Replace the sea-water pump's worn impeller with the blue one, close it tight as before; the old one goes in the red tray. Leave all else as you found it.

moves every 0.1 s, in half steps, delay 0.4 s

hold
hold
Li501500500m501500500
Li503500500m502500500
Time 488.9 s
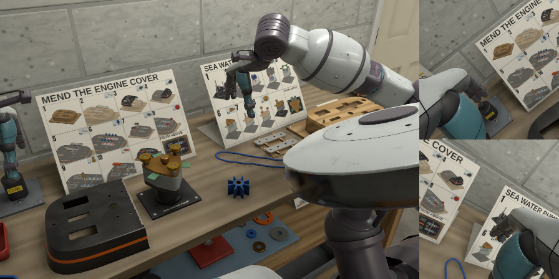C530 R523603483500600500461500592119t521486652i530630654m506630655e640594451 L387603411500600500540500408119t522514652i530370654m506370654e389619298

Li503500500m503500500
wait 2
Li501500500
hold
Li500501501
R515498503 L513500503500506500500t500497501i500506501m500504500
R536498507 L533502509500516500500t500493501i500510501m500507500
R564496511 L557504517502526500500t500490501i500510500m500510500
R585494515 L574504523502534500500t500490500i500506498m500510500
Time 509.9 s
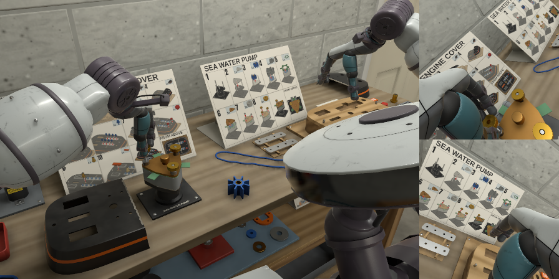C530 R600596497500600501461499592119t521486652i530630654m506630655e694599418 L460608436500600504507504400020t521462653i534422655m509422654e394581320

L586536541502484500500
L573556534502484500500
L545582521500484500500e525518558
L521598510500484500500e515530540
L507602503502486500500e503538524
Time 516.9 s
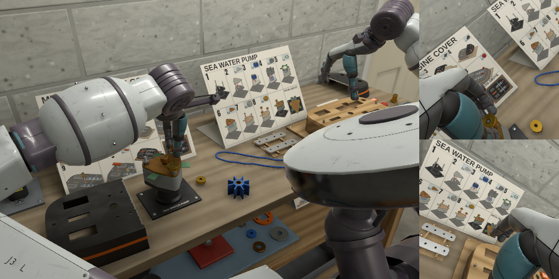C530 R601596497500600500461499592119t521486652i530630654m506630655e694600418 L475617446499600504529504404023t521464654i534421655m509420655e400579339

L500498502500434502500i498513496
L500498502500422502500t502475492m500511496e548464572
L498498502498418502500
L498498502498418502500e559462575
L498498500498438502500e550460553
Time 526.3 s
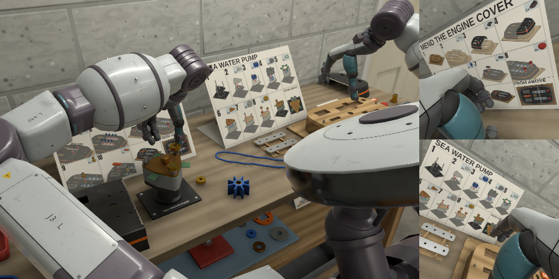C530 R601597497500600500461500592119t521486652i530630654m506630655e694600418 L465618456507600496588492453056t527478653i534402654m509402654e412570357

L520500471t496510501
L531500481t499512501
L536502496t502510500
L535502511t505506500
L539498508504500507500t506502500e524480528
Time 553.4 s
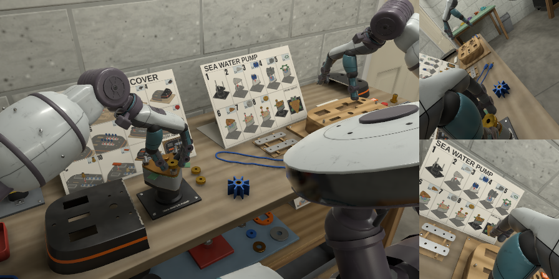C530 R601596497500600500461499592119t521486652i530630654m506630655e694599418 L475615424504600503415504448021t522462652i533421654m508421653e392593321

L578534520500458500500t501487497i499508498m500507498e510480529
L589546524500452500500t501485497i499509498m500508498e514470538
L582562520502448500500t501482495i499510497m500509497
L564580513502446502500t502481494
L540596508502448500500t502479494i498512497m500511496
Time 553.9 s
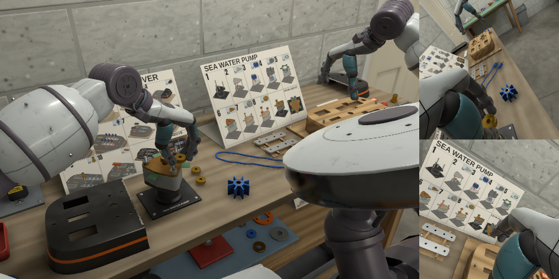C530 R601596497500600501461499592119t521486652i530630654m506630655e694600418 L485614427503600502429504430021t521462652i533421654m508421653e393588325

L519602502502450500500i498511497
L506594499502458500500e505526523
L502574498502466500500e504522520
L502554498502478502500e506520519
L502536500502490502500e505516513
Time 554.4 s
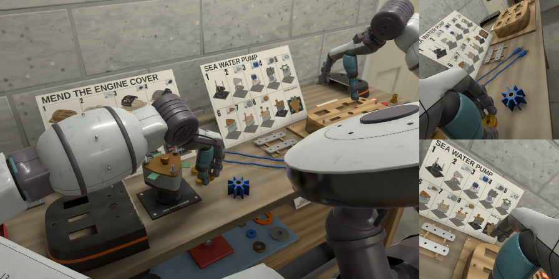C530 R601596497500600500461500592119t521486652i530630654m506630655e694599418 L499636431501600503470503405020t521462652i534422654m509422654e397588336

L502522498t502483495i499509497m500509497
Lt502485496m500508498
Lt502487496i499508497
Lt502486496i498507498
hold
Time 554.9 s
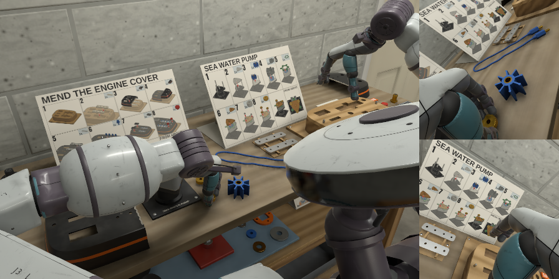C530 R601597497500600500461500592119t521486652i530630654m506630655e694600418 L499649431501600504487504401020t521462653i534422654m509422654e397593339

hold
L500502502
hold
L500502502t502484496i499508498
L500502502t502482495i499509497m499509496
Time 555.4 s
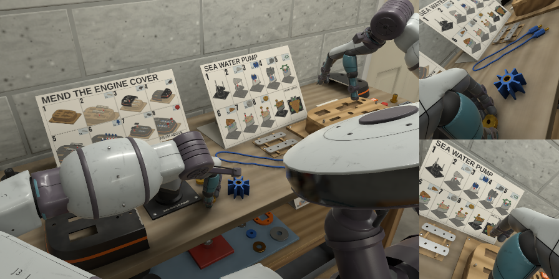C530 R601596497500600500461499592119t521486652i530630654m506630655e694600418 L499649431501600504487505401021t521463653i534422654m509422655e397593339

Lt503480494i498511497m499510495
Lt503479493m500511495
Lt502485496i499507498m500507497
Lt500496499i500502499m500502500
Lt500501500i500499500m500499501
Lm500499500
Lt500501500i500499500
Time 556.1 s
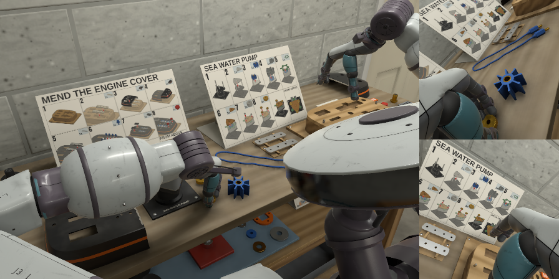C530 R601596497500600501461499592119t521486652i530630654m506630655e694600418 L499649431501600504487504401020t521463653i534423654m509422654e397593340

Lt500502500m500499499
Lt500504500i500497499m500497499
Lt500509501i500492500m500492500
Lt501512501i499491500m500492500
L500502500t501512501i500495500m500495500
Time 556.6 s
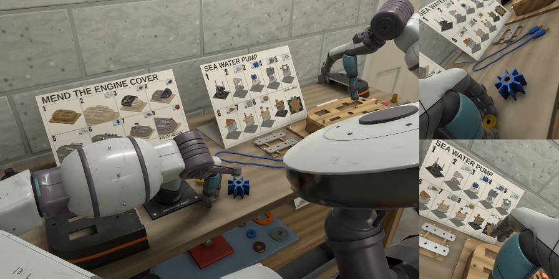C530 R601596497500600500461499592119t521486652i530630654m506630655e694600418 L499649431501600504487504401024t521464653i534420655m509420655e398593340

Lt501510501i500499500
hold
L500498500
L500480498t500504500
L500458500t499500500
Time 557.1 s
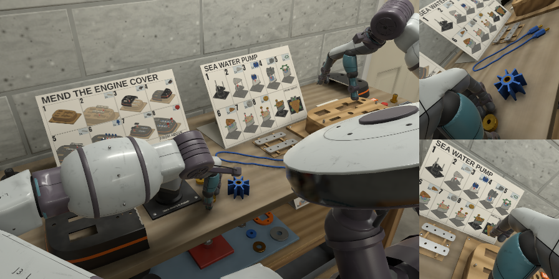C530 R601596497500600501461499592119t521486652i530630654m506630655e694600418 L499649431501600504487504401041t522473653i534412654m509411654e398593340

L500434500500504500500t500495500e501466494
Re502498500 L500418500500510500500t500494500e501456487
L496408501500512500500e503458485
L489406504500512500500e503460483
L472412512500514500500
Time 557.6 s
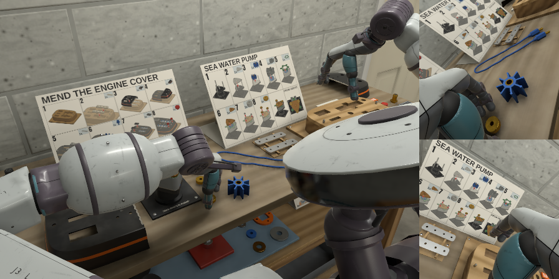C530 R601596497500600500461500592119t521486652i530630654m506630655e694599418 L499643431501600504487504401046t521478653i534412654m509411654e398589339

L453422520500514500500
L434442524498514498500
L420454529500514498500
L417464532500512500500e489506470
L422470529500510500500
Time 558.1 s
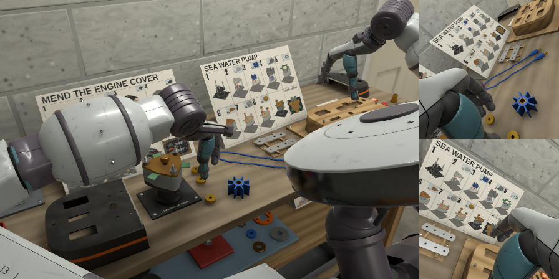C530 R601596497500600500461499592119t521486652i530630654m506630655e694599418 L495619432501600505475505403041t522473653i534412654m509411654e397580333

L439474523500508500500
L455482518500506500500
L475492509
hold
L502500500
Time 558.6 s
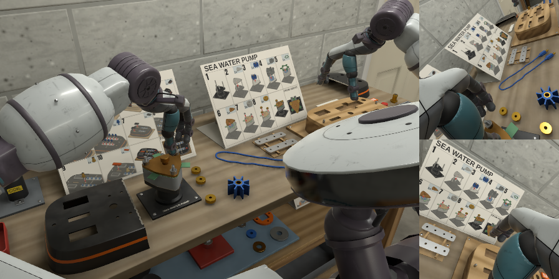C530 R601596497500600501461499592119t521486652i530630654m506630655e694599418 L475608440502600504464505407041t522473653i534412654m509411654e395582326

hold
hold
L500502498
L497512486
L494524473t500494499i499502500m500502500
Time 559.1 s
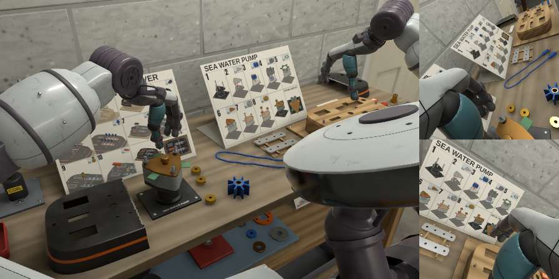C530 R601596497500600501461499592119t521486652i530630654m506630655e694599418 L470606441502600504462505408041t522473653i534412654m509411654e394583326

L492530471t500498500i500501500m500501500
L493530477t500497500i500501500m500501500
L497528486t500490498i500505499m500505499e496504482
L501528494t500499500i500501500m500501500
L502526498t500503500
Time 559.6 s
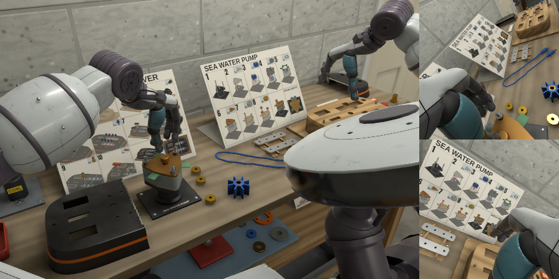C530 R601596497500600500461499592119t521486652i530630654m506630655e694599418 L470610437502600504462505408037t522470653i533413654m509412654e393585321

L500524500m500499501
L500516500
hold
hold
L500498500
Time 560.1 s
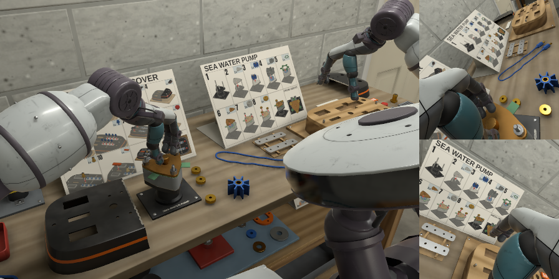C530 R601596497500600501461499592119t521486652i530630654m506630655e694600418 L469617435502600504462504408034t522468653i534415654m509414654e392588318

hold
hold
Lt500497500i500503500m500504499
Lt500495500i500504500m500506499
Li500504500m500505500
Lt500496500i500504500m500504500
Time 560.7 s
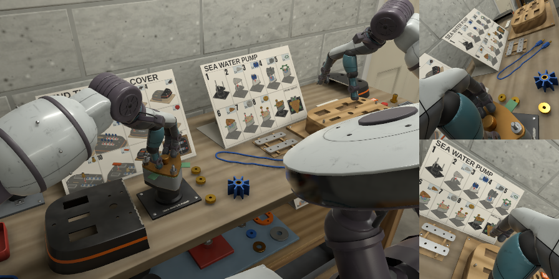C530 R601596497500600500461499592119t521486652i530630654m506630655e694600418 L469618435502600504462504408035t522470653i534415654m509414655e392588318

Li500504500m500504500
Lt500497500i500504500m500505500
Lt499497500i500504500m500504500
Lt499497500i500504500m500501500
Lt500497500i500505500m500499500
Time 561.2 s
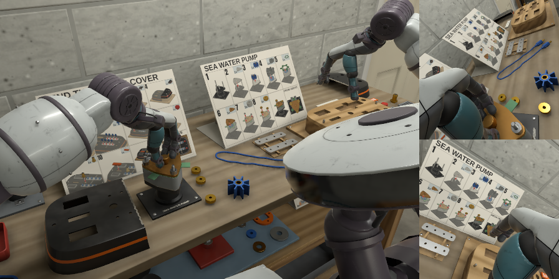C530 R601596497500600500461499592119t521486652i530630654m506630655e694600418 L469618435502600504462504408023t522464653i534421654m509422654e392588318

Lt500499500i500501500m500501500
Lt501493498i499503498m500505498
Lt501490497i499505498m500507497
hold
Lt501491498m500506498
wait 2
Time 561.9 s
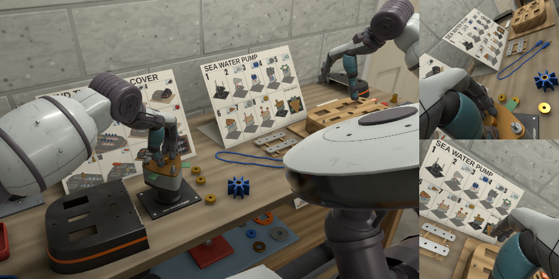C530 R601596497500600500461499592119t521486652i530630654m506630655e694600418 L469618435502600504462504408015t522460653i534425654m509425654e392588318

hold
L500498500
L500496500
L500492502
L500488500t501490497i499506498
L500486500t501488496m499506497
L500486500t501486496i498507498m499507498
L500490500t501485496m500507497
L500490500i498508498
L500490500m500508497
L500488500
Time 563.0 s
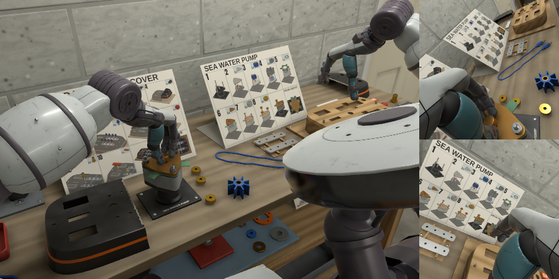C530 R601596497500600500461499592119t521486652i530630654m506630655e694600418 L469616435502600504462504408014t522460653i534425654m508426654e392588319

hold
hold
hold
L500494498
L500490498
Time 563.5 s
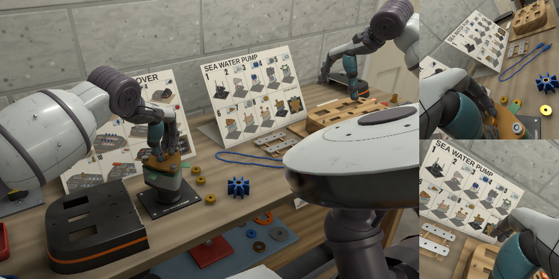C530 R601596497500600500461499592119t521486652i530630654m506630655e694600418 L469615435502600504462504408014t522460653i534425655m509426655e392587319

L500486500
L500484500
L502484500
L502482500
L500474500500502500500
L500466500500504500500
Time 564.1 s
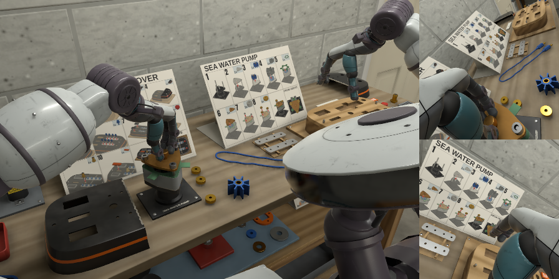C530 R601596497500600500461500592119t521486652i530630654m506630655e694600418 L469613435502600504462504408014t522460653i534425655m509426655e392586319

L509460506500510500500e507478515
L524460515500516500500
L545476531500520500500
L562502542500522500500
L572512550500522500500e527494578
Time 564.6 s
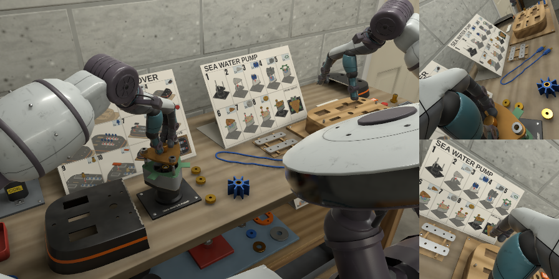C530 R601596497500600500461500592119t521486652i530630654m506630655e694600418 L469607435502600504460504408014t522460653i534425655m509426655e393584321

L572510550500522500500e528494576
L572510548500522500500e530500575
L571512546502522500500e535504577
L569520547502524500500e534512573
L565530546502526500500e536520572
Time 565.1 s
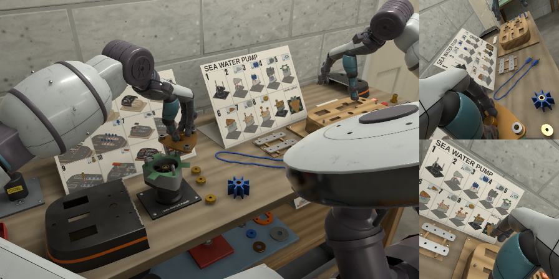C530 R601597497500600500461500592119t521486652i530630654m506630655e694599418 L484605446502600503443504418014t522460653i534425655m509426655e399581340

L553548538500528500500e529530559
L541564528500528500500e522544548
L526572517502526498500e513550532
L514580507502524498500e506556521
L504582501500522500500e503556514
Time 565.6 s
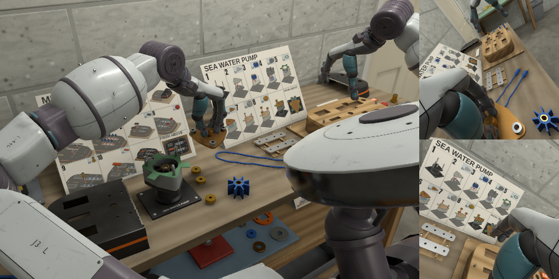C530 R601596497500600500461500592119t521486652i530630654m506630655e694600418 L502612458503600503426504433014t522460653i534425655m509426655e409586359

L502578500500522500500e502550508
L500566500502518498500e501540504
L500552500500514498500e500532502
L500536498500510500500
L502522498
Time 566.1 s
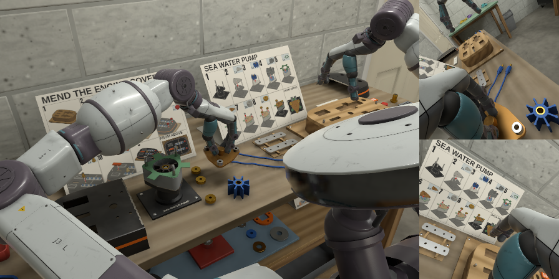C530 R601596497500600500461500592119t521486652i530630654m506630655e694600418 L507631462503600502413504451014t522460653i534425655m509426655e411597365

L500518498
L500514500t500485495m500507497
L500506500
hold
hold
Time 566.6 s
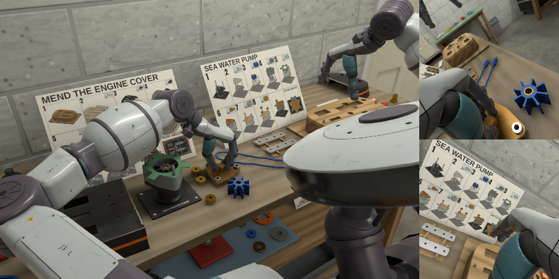C530 R601596497500600500461500592119t521486652i530630654m506630655e694599418 L507646462504600502408505461014t522460653i534425655m509426655e411606366

L500502500t500492498i499504499m500503499
Lt500499500i500499500m500500501
Lt500501500m500499500
Li500499500
Lt500501500i500499500m500499500
Lm500499500
Lt500505500i500495500m500494500
Lt500509499i500491499m500489499
Lt500511500i500489500m500487500
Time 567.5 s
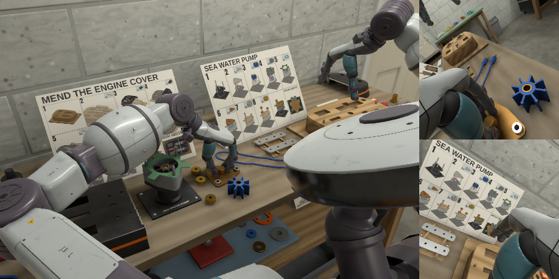C530 R601596497500600500461499592119t521486652i530630654m506630655e694599418 L507647462504600502408505461018t522462653i534423655m509425655e411607366

Lt500506500i500493500m500492500
Lm500497500
hold
L500488500
L500466500
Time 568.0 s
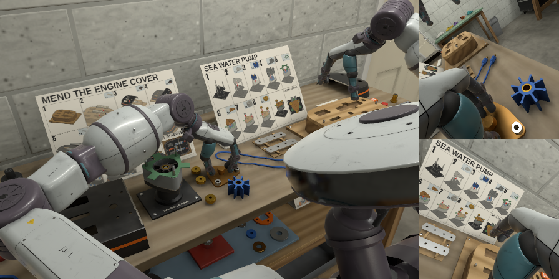C530 R601596497500600500461499592119t521486652i530630654m506630655e694599418 L507647462504600502408505461041t521473653i534412655m509411655e411607366

R489500494500496500500 L500442500e503468504
R470502486500490500500 L500422500e505454505
R446506475500482500500 L500410500e508452507
R424508467500476500500 L500402500e510452508
R413510463500472502500 L491402498e507452503
